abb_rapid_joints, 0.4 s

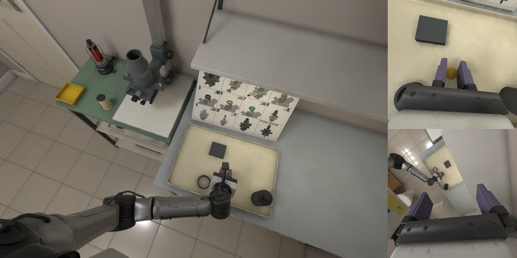R joints 125 6 -92 57 -59 100 -21, 554 18 711, 6 15 -99, 97 -23 2, 94. L joints 9 5 -63 91 -37 -73 -106, 398 -39 42, 76 6 -65, 7 -100 0, 24. Torso joints 631. Base. Head 24 66. Camera 214 24 817, 37 17 -91, 41 -91 0
T_ROB_R: MoveAbsJ [124.6,6.0,-92.5,57.4,-58.5,99.8,-20.5], vmax, fine, tool0;
T_ROB_R: g_MoveTo 94.0;
T_ROB_L: MoveAbsJ [8.9,4.9,-62.9,91.3,-36.9,-73.3,-106.1], vmax, fine, tool0;
T_ROB_L: g_MoveTo 23.8;
Set_torso [630.8];
Set_base [0.0,0.0,0.0];
Set_head [24.1,66.0];

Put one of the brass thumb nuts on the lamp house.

T_ROB_L: MoveAbsJ [9.5,9.1,-58.1,103.9,-33.5,-82.2,-111.4], vmax, fine, tool0;
T_ROB_L: g_MoveTo 0.4;
